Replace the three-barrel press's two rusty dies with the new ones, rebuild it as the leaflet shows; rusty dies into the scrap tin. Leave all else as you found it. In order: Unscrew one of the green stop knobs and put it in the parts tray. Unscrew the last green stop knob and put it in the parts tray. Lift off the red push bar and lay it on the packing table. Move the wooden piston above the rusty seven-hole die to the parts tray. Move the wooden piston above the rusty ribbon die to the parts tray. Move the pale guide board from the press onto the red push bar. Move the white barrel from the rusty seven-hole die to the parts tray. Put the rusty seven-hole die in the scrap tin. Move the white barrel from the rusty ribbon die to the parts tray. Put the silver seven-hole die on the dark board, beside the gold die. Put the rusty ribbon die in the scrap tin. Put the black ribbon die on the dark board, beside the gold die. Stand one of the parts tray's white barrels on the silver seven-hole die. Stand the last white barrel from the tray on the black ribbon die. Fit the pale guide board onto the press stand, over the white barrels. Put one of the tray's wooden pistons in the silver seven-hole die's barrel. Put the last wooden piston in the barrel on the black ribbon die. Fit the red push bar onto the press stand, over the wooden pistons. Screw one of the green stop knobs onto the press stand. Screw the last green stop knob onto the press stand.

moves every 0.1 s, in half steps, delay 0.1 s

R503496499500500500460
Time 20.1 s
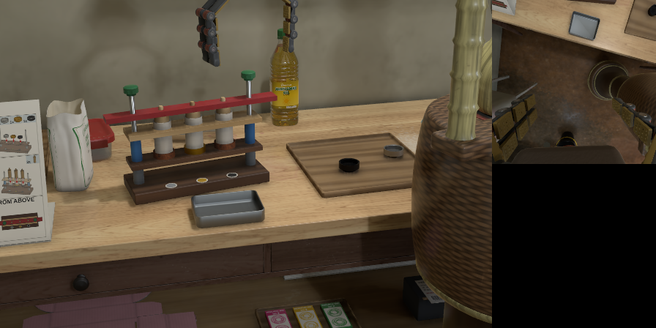C523 R496581557499600500588501547132e588461569

R502500511500500500460
R502504530500500500460
R502510556500512500500
R501512584500528500500
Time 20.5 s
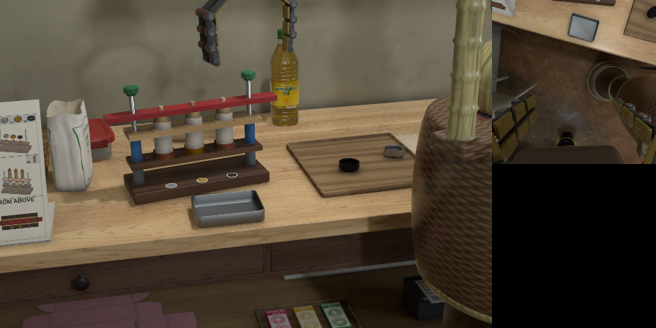C523 R496582561499600500589501546132e588461569

R501516603501550498460
R501518607501572498460
R501520607503584499460
R501518607504584500460
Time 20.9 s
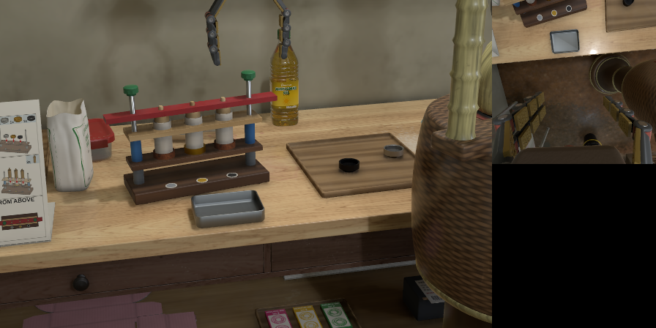C523 R496586579500600499599500514108e585462575

R501518607504582500460
R500518609502578501461
R500520609502576501500
R500518609503576499500
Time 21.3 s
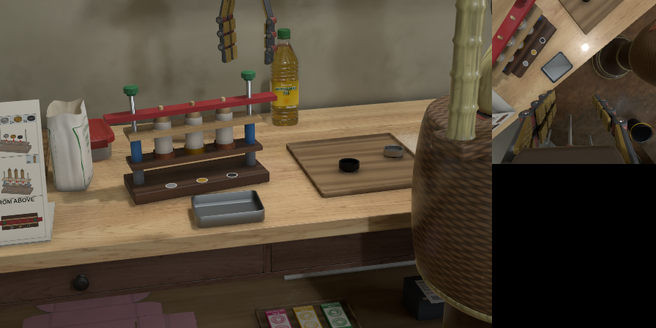C523 R495591605500600498586499450066e581464582

R500518604503582499500
R499516599504592500500
R500516593504600500500
R500516590503602499500
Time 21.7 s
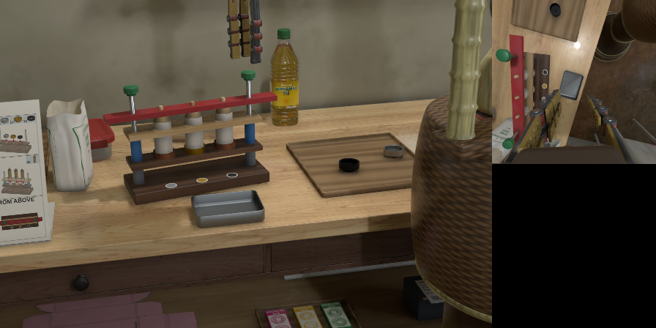C523 R494595627500600499540499408050e575468591

R500518593503588499500
R498520600503564499500
R499522606503542499500
R500522609503528499500
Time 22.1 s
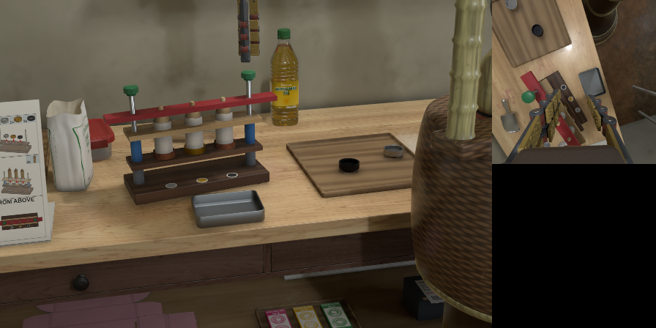C523 R494599645500600499488499401050e570473601

R499522606503518502500
R498524603503510502500
R500524585
R499520561
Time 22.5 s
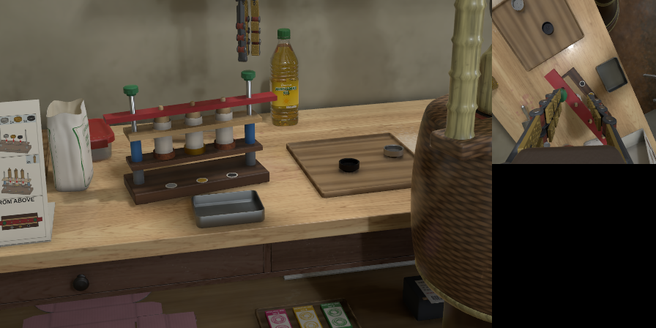C523 R493605668500600499473499404050e565481614

R500514533
R502508511
R503504499
hold
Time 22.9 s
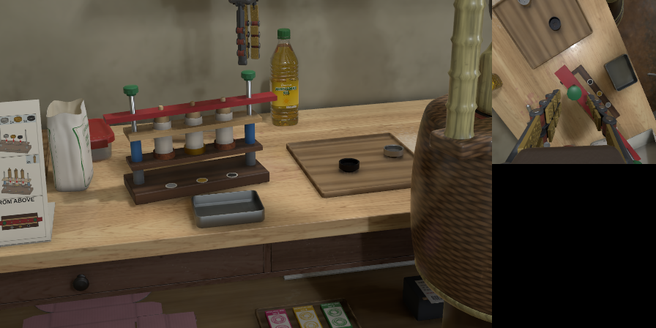C523 R493609677500600499473499404050e562485619

hold
hold
hold
hold
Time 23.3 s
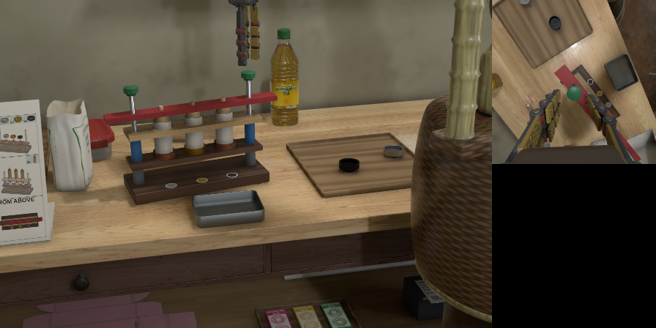C523 R493610677500600500473500404050e562485619

R506492499
hold
hold
hold
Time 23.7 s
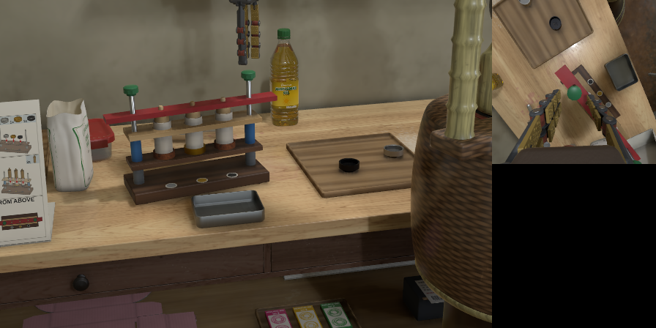C523 R493609677500600500473500404050e563485619

hold
R504506498500476500500
R507518497500454500500
R508530495498454499500
R505534496500468500500
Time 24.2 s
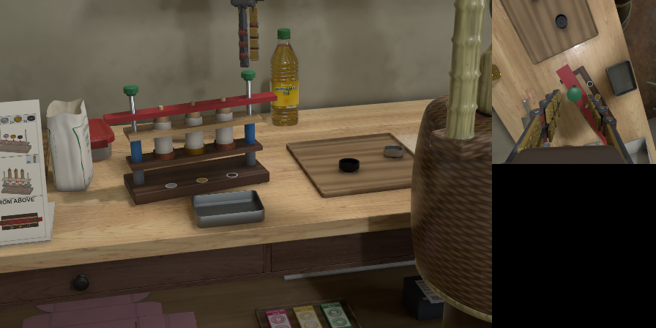C523 R493611677500600500489500401050e562486620

R504532498500482500500
R504524498500494500474
R506510499
R504500498
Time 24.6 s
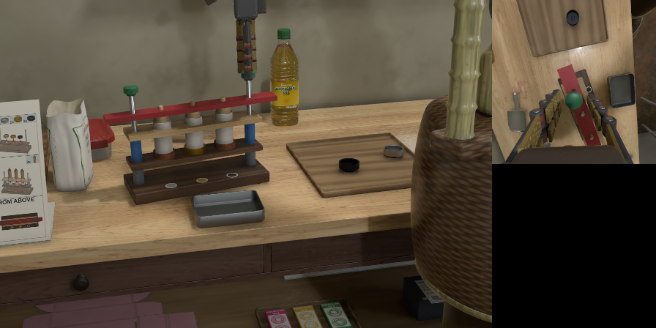C523 R493618676501600500505500400050e560489621

hold
hold
hold
hold
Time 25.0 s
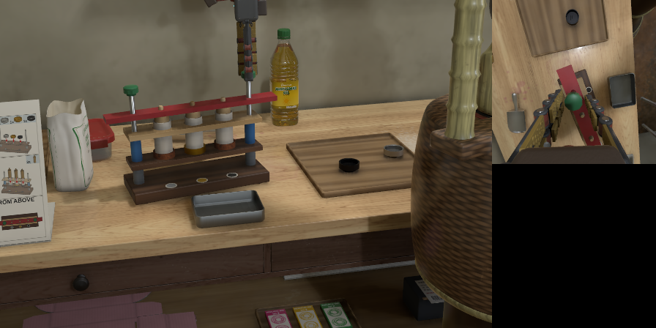C523 R494619676501600500505500400038e560489621

hold
hold
hold
R503496499500500500490
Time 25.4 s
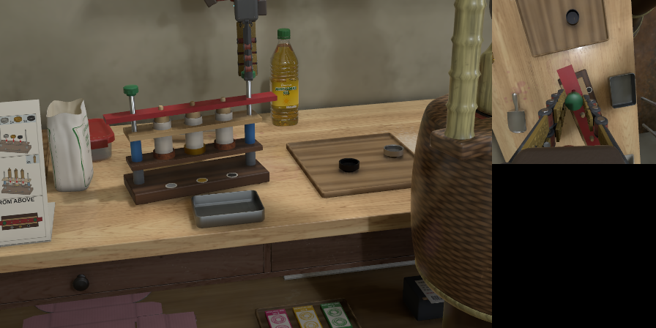C523 R494619676501600500505500400032e560489621

hold
hold
hold
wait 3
R503496499499454502500
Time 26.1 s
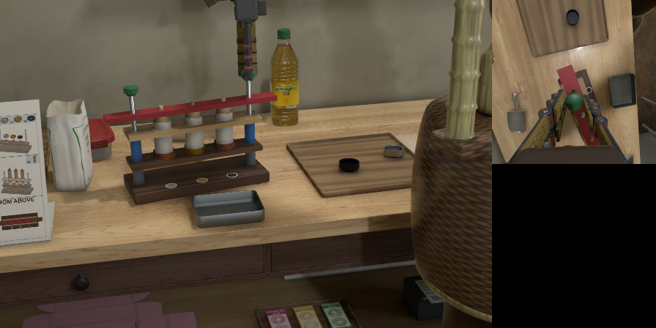C523 R494619676501600500505500400032e560489621

R503496499499410502500
R503496499499386502500
R503496499499380502500
R503496499497378501500
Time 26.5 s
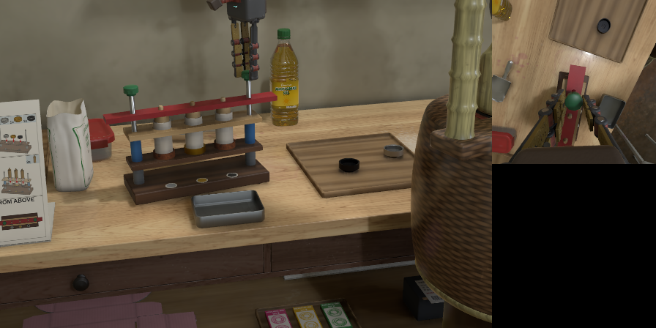C523 R494619676501600500554500416032e560489621

R503496499497378501500
R503496499497378501500
R503496499497378501500
R503496499497378501500
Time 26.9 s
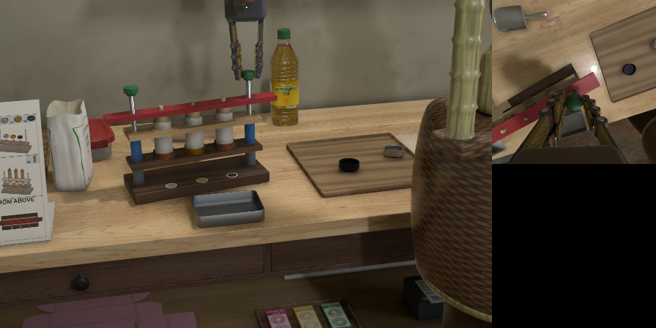C523 R494619676500600501600500500032e560489621

R503496499497378501500
R504496498497378501500
R504496498497380501500
R504496498497380501500
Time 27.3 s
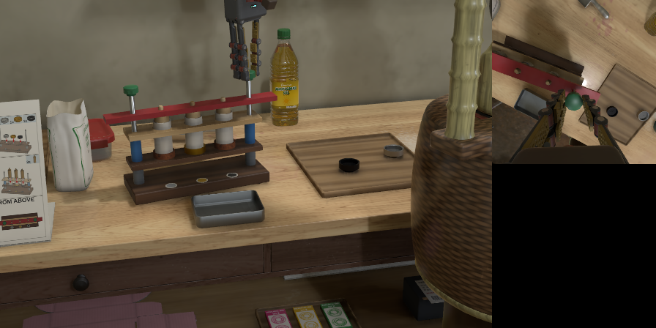C523 R494619676501600500563499578032e560489621

R504496498496378502500
R504496498496378502500
R504496498497378501500
R504496498497378501500
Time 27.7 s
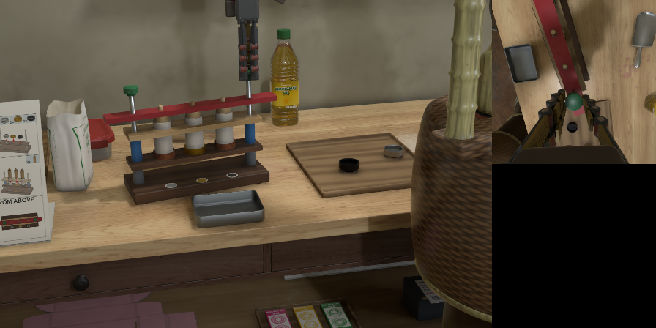C523 R494619676500600501491499600032e560488621

R504496498497378501500
R503496499497380501500
R503496499498378499500
R504496498498378499500
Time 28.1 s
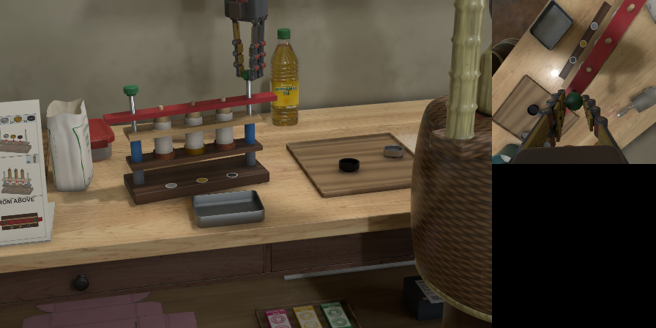C523 R494619676500600500417500556032e560488621

R504496498498380499500
R504496498497382501500
R503496499499394502510
R503496499500434500500
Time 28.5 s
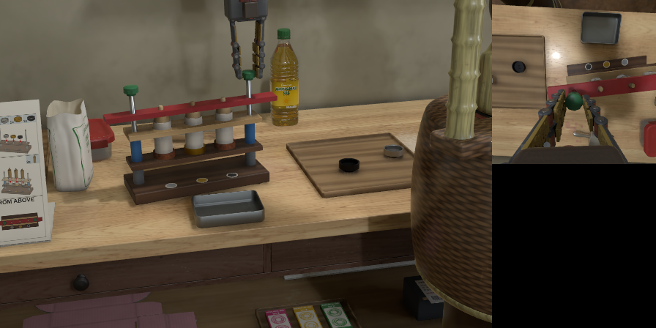C523 R494619676500600500407500463031e560489621

R503496499500474500500
hold
R503496499
hold
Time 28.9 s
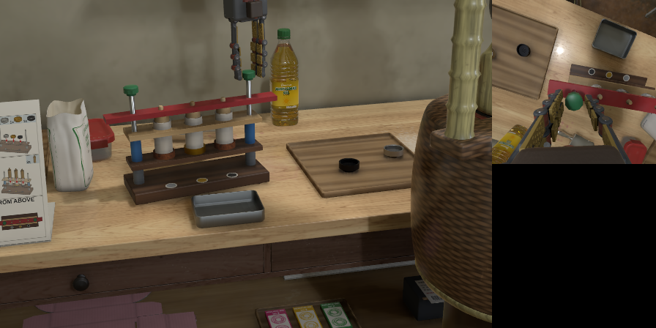C523 R494619676501600500417501445042e560489621

R503496499499508502500
R503496499500544500500
R503496499500584500500
R504496498501608498500
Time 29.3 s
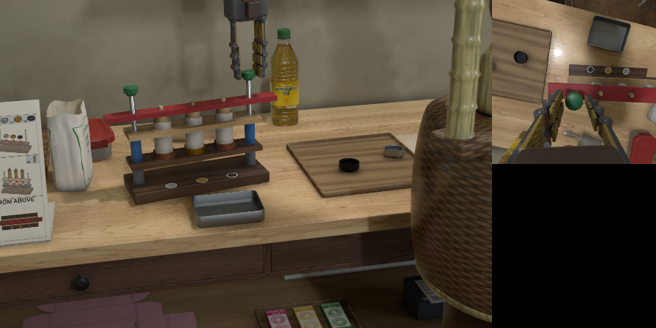C523 R494619676500600500410500456042e560489621

R504496498503618499500
R503496499503620499500
R503496499500622500500
R503498499500622500500
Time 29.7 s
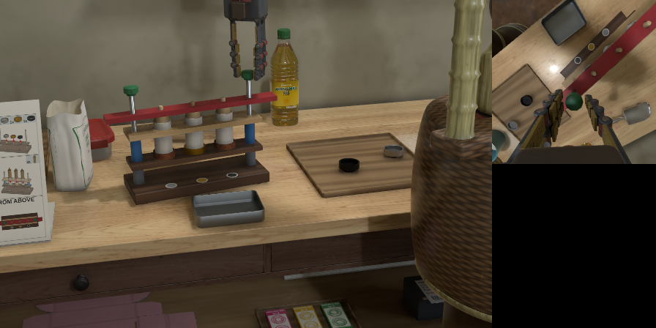C523 R494619676500600500411500546042e560489621

R503498499501622498500
R503496499501620498500
R503494499501620498500
R504496498501622498500
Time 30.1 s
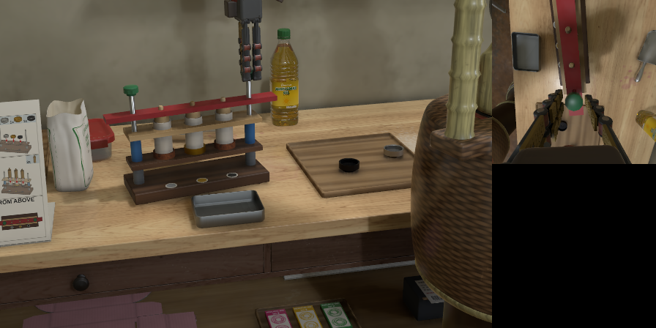C523 R493619676500600500480500598042e560489621

R504496498501622498500
R503496499503622499500
R503496499503622499500
R504496498500622500500
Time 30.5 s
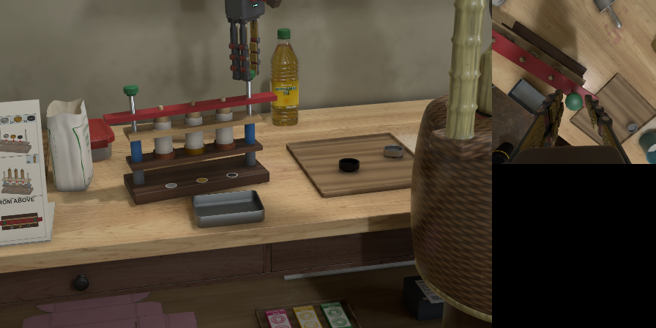C523 R493619676501600500564499577042e560489621

R504496498500620500500
R503496499500620500500
R503496499501622498500
R503496499501622498500
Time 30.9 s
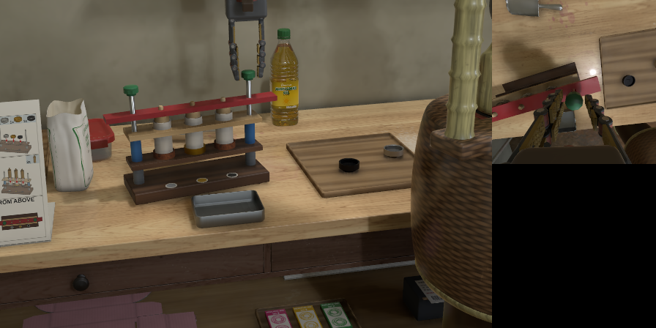C523 R494619676500600499600500500042e560489621

R503496499503622499500
R504498498503620499500
R504496498502620501500
R503496499500622500500
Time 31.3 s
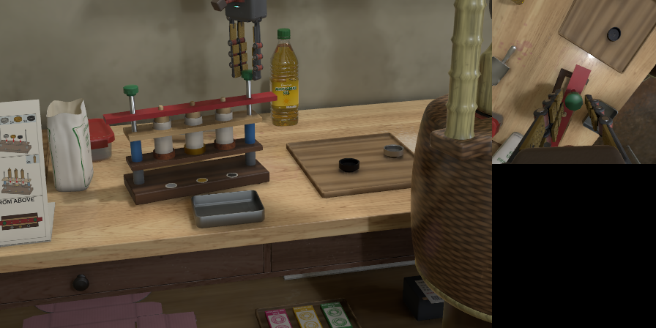C523 R494619676501600500563500423042e560489621

R503496499500622500500
R503498499501616498500
R503496499501602498482
R503496499501562498500
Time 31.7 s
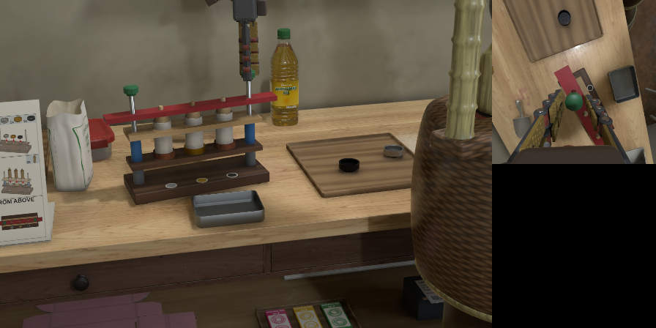C523 R494619676500600499483500402042e560489621

R504496498502524501500
hold
hold
hold
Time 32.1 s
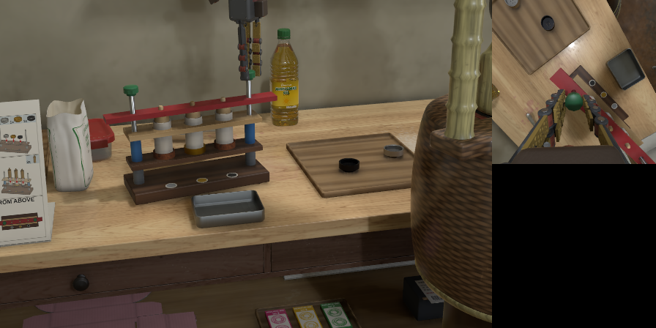C523 R494619676500600500464500407032e560489621

hold
hold
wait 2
R503494499500456500500
R503494499499412502490
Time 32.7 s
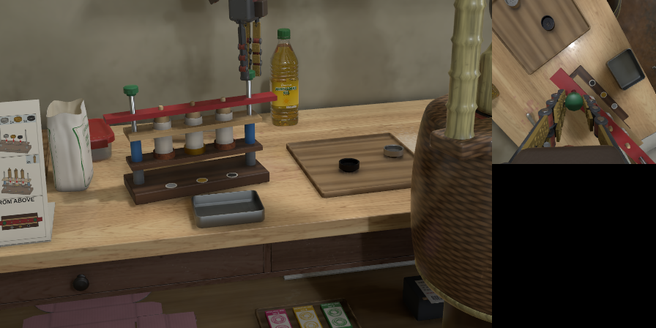C523 R494619676500600500464500407032e560489621

R503494499499388502500
R503494499499382502500
R503494499497380501500
R501494498497380501500
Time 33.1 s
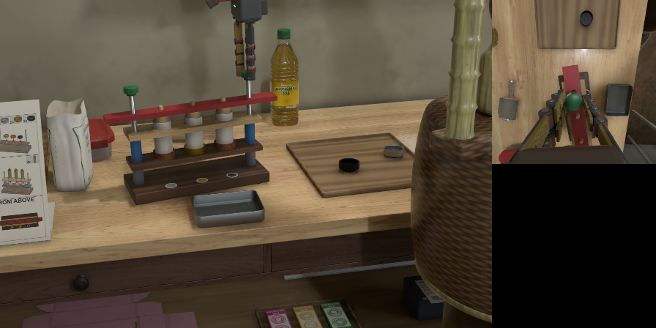C523 R494619676500600501536500407032e560489621

R501494498497378501500
R501494498497378501500
R503494499497378501500
R503494499497380501500
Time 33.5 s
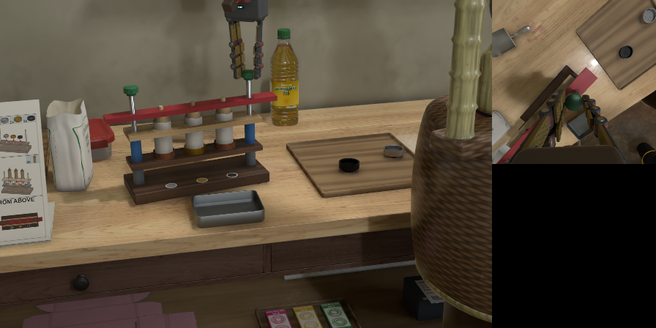C523 R494619676500600501591500459031e560489621

R503494499497380501500
R504494498497378501500
R504494498498378499500
R504494498497378501500
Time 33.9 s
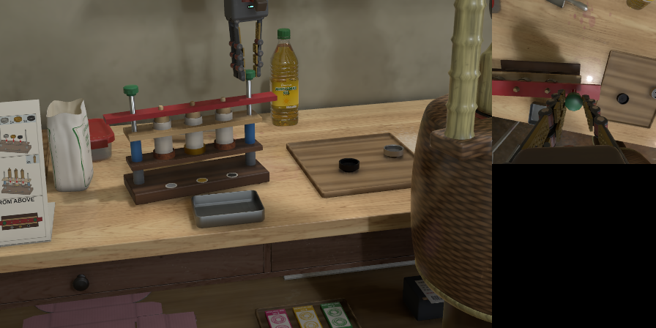C523 R494619676500600500584500554031e560489621

R504494498497378501500
R504494498499378502500
R504494498499378502500
R504494498497378501500
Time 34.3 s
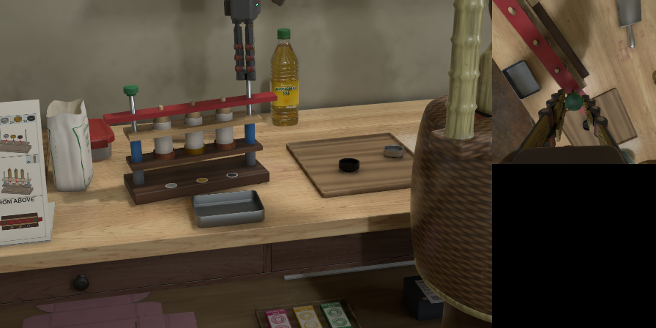C523 R494619676500600500511500599031e560489621

R504494498497378501500
R504494498497380501500
R504494498497380501500
R503494499497378501500
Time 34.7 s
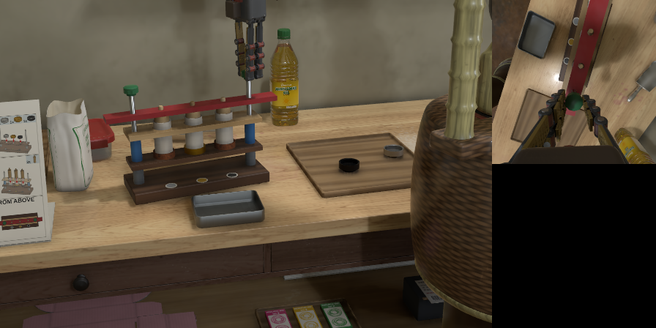C523 R494619676500600501430499572031e560489620

R503494499497378501500
R503494499497380501500
R503494499498384499500
R503494499498396499500
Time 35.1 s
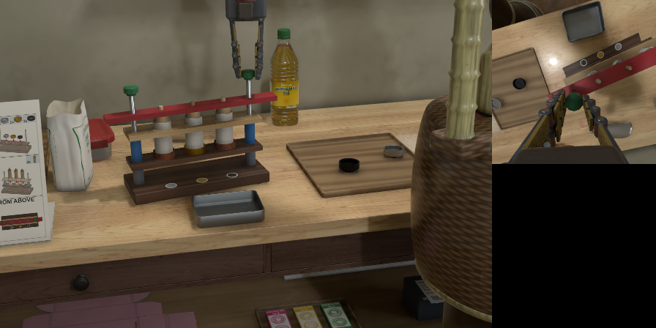C523 R494619676500600500400500492031e560489621

R503494499500436500500
R503494499500476500500
hold
hold
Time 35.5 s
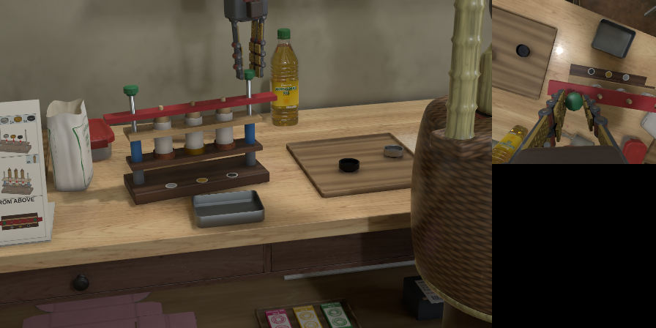C523 R494619676500600500416500445031e560489621

R503496499500500500510
hold
hold
hold
hold
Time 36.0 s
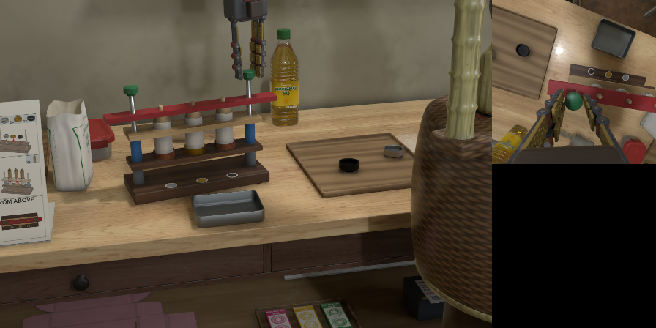C523 R493619676500600500416500445039e560489621

R504496498
R504496498500508500500
R504496498500544500500
R504496498500582500500
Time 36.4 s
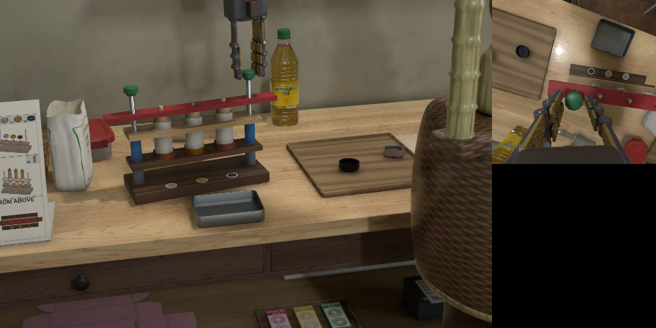C523 R493619676500600500415500447042e560489621

R503496499501608498500
R503496499501618498500
R503498499503620499500
R504498498503622499500
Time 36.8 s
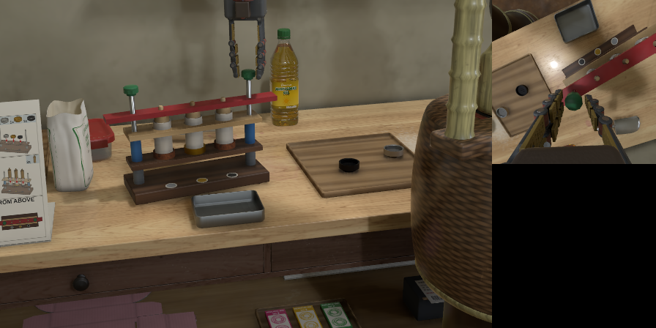C523 R493619676500600500403501526042e560489621

R504496498500622500500
R503496499500622500500
R503496499501622498500
R503496499501620498500
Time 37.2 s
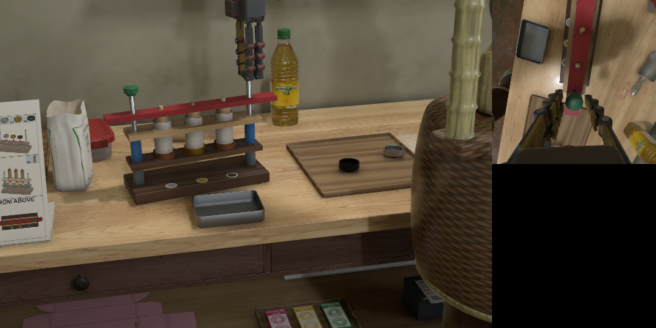C523 R494619676500600500459500591042e560489621

R503496499501620498500
R503496499501622498500
R504496498501622498500
R504496498502622501500
